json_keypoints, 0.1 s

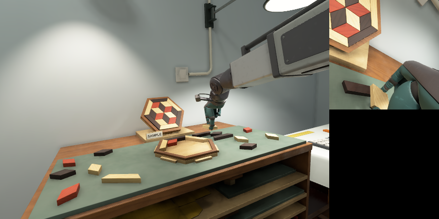R 728 -263 899, 11 -8 -99, 81 -57 14, 12, tips 15 22 122, 16 66 123, 7 32 75, -8 29 68, -16 30 59. Base. Camera 223 323 1077, 82 -56 -13, -57 -82 -6
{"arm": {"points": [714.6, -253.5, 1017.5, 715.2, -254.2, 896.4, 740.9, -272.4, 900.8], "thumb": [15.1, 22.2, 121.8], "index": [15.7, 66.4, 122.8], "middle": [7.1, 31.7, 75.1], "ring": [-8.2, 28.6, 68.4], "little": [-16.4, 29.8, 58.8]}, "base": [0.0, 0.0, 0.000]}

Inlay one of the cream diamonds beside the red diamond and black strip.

{"arm": {"points": [709.8, -198.0, 1016.1, 718.2, -201.6, 896.0, 735.9, -210.5, 899.2], "thumb": [16.3, 34.2, 119.2], "index": [16.8, 55.2, 120.6], "middle": [7.0, 31.4, 72.1], "ring": [-8.2, 28.3, 64.8], "little": [-15.9, 29.9, 59.1]}, "base": [0.2, 0.2, 0.000]}
